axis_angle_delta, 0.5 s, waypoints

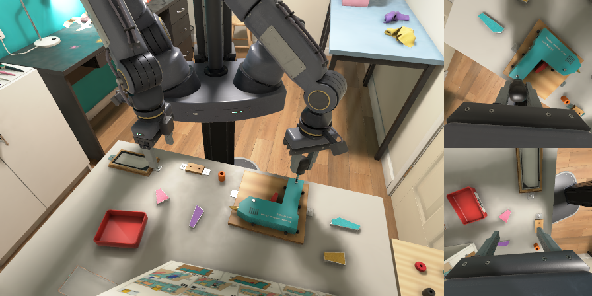R 371 -160 149, 0 0 -100, -94 35 0, 80. L 419 204 113, 1 -2 -100, 17 -99 2, 31. Base. Camera 850 -16 616, -72 2 -70, 6 100 -2

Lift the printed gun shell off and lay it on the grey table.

right position: 0.0 0.0 0.0; rotation: -0.25 -0.96 0.12 0.1
left position: 0.0 -0.2 0.7; rotation: 0.00 0.00 -1.00 56.2; gripper: 0.0
base: 0.0 0.0 0.0
